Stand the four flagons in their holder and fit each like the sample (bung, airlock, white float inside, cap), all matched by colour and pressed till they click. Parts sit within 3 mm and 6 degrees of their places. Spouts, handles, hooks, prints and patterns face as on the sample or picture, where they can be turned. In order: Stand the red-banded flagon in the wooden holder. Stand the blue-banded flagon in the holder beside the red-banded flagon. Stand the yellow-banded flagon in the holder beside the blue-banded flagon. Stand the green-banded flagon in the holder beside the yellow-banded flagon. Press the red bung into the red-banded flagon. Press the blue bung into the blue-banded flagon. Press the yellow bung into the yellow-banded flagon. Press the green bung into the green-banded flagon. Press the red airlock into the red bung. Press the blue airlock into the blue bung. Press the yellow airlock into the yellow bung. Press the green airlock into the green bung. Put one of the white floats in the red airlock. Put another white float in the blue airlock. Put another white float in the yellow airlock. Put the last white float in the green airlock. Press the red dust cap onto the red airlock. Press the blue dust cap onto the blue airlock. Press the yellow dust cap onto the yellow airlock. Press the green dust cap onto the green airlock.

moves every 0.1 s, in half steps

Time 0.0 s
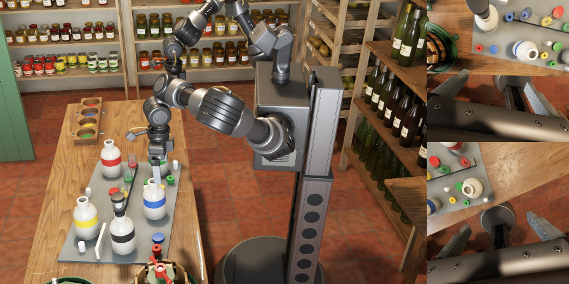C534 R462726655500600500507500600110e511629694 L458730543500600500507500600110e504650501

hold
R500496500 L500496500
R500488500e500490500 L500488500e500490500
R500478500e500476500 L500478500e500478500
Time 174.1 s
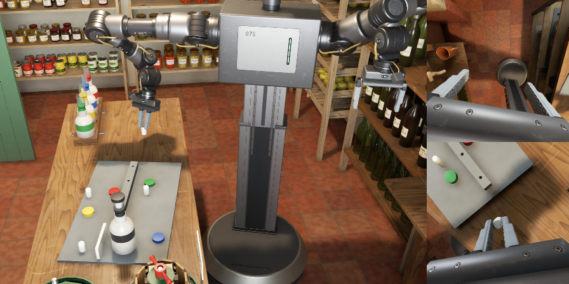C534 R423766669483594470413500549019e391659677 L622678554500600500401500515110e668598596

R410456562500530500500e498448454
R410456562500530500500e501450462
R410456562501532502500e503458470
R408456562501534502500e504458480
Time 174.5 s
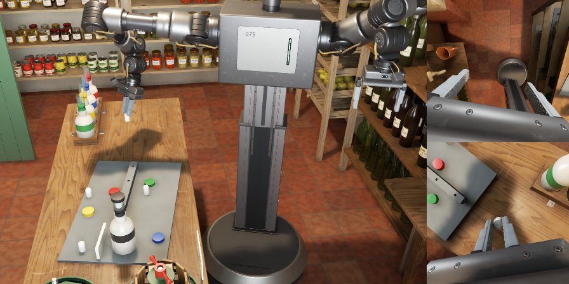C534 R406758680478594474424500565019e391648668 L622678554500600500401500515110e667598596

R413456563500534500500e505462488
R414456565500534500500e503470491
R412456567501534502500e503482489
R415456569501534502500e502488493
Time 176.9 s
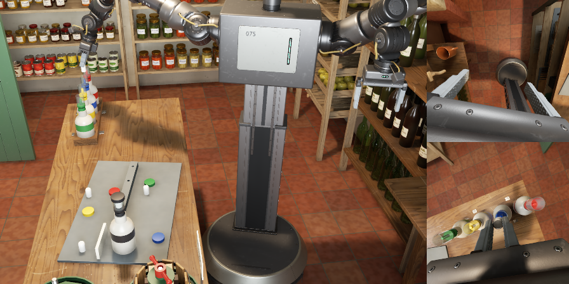C534 R349730744466594500501501600019e408625710 L622678555500600500401500515110e668598596

R472500597503516501500e546542592
R480504596501516502500e538556582
R489510585500514500500e529560560
R494514561e516554539
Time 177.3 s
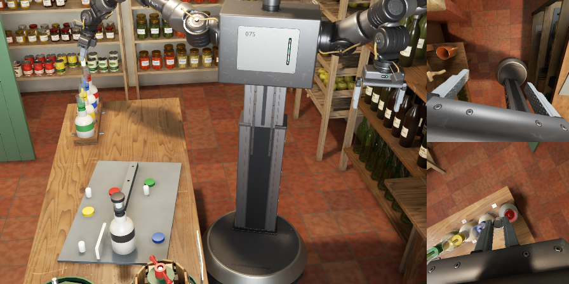C534 R344731764466594504513501599019e416636727 L622678555500600500401500515110e668598596

R495518537502504499500e510546526
R495512516503502501500e504524511
hold
hold
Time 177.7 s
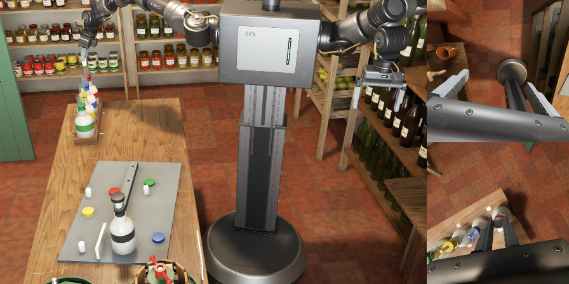C534 R344734770466594505515500599019e418642730 L621678554500600500401500515110e668598596

hold
hold
hold
R501524502
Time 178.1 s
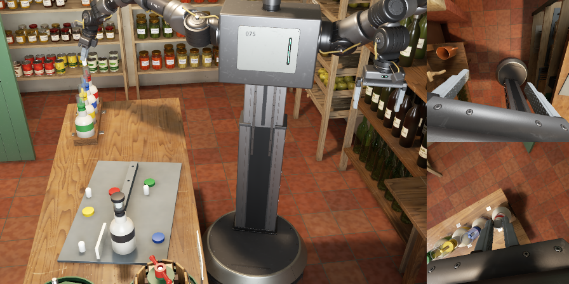C534 R344733770466594505515500599019e418642730 L622678555500600500401500515110e668598596

R501546502
R501546502
R501528502
R501514502
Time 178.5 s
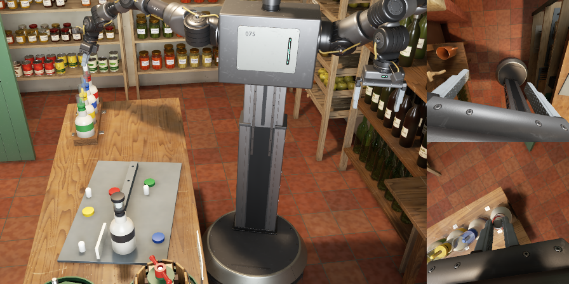C534 R344741770466594505515500599019e418648731 L621678555500600500401500515110e668598596

R502508499
R502506499
R500506500
R500504500e504508505
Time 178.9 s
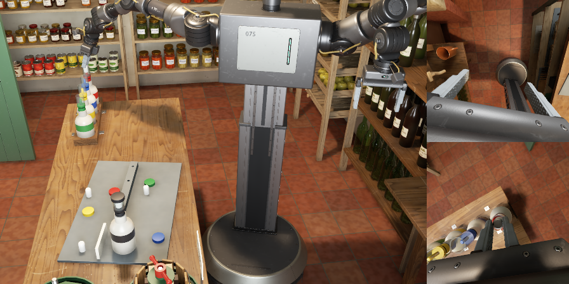C534 R344743770466594505515500599019e418650732 L622679554500600500401500515110e668598596

hold
R500500500
hold
hold
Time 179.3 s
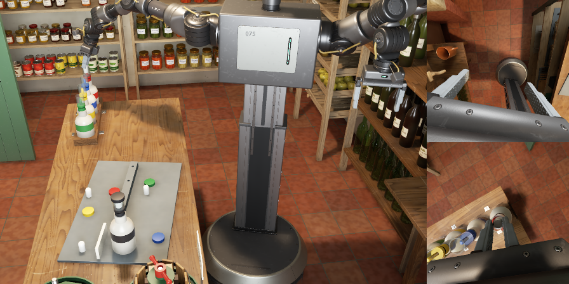C534 R344743770466594505515500599019e418651732 L622678555500600500401500515110e668598596

R500500500500500500511
R500500500
hold
hold
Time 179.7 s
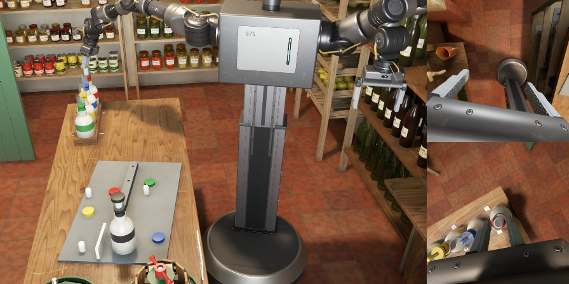C534 R344743770466594505515500599030e418651732 L622678555500600500401500515110e668598596

R503488495
R504470486
R508458464499498498500e516448505
R514458431499494498500e523436507
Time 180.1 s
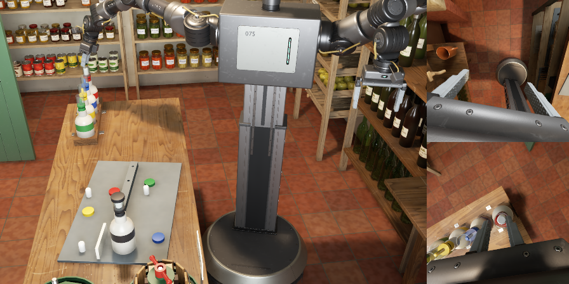C534 R345739767466594505515500599030e420645733 L621678555500600500401500515110e668598596

R520470404499492498500
R522486390501490497500
R523500386499490496509
R523508386499488496500
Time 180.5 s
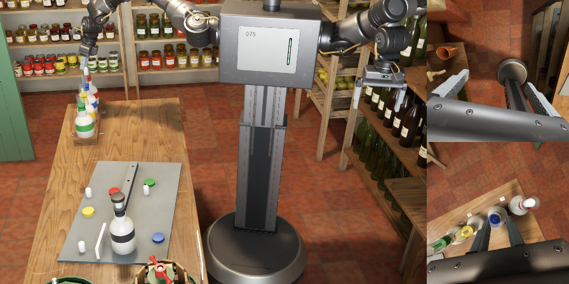C534 R349735746467594503508499600030e423632732 L622679554500600500401500515110e668598596

R523510386499488496500
R523510386499486496500
R525508385499486496500
R525508387501486496500e477482467
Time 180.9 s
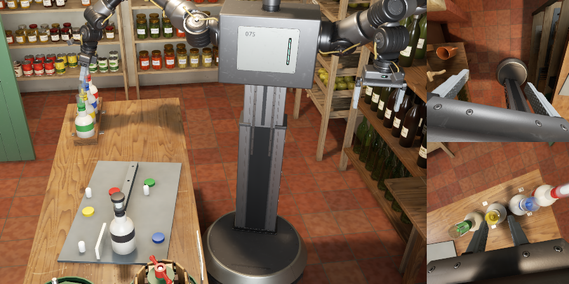C534 R353737722470595500499500600039e421628728 L622678555500600500401500515110e668598596

R525508385500484494500
R522508384498484494500
R521508386499484496500
R523510388501484496500
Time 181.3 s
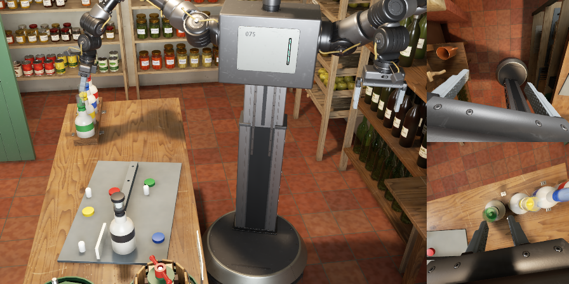C534 R358738701473596497490500599039e415626721 L622679554500600500401500515110e668598596

R522522397501484496500
R519544412501488496500
R518556417499488496500
R518554410499486496500
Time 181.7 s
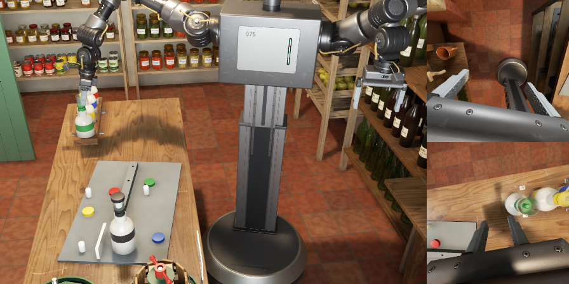C534 R362744681476597496480499598039e407631712 L622679554500600500401500515110e668598596

R519546400501486496500
R523542394501486496500
R523542394501486496500
R523542394501484497500
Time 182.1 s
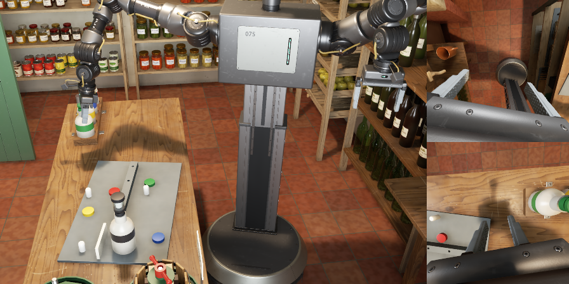C534 R367755658480598493469500595039e399641700 L622678555500600500401500515110e668598596

R521542395501486497500
R521544395501486496500
R521544395501486496500
R521542395501488497500
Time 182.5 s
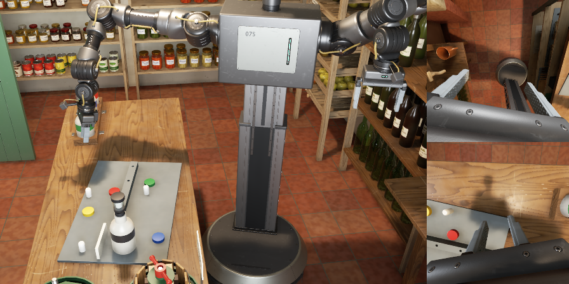C534 R371764637483598492459500591039e393653685 L622678555500600500401500515110e668598596

R523540394501488497500
R523542394501488497500
R521542395501490497500
R522542397501490497500
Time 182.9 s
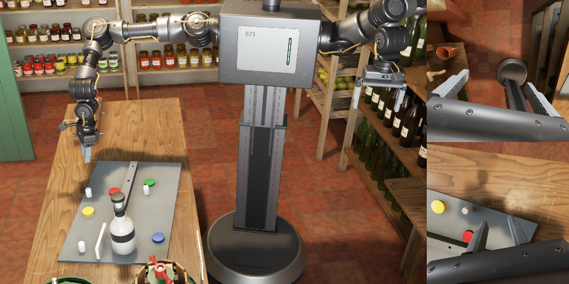C534 R375773615486599492452500588039e391667669 L622678554500600500401500515110e668598596

R519540402502492499500
R517534415502494499500
R514528433500496500500
R510524453500496500500e511522457
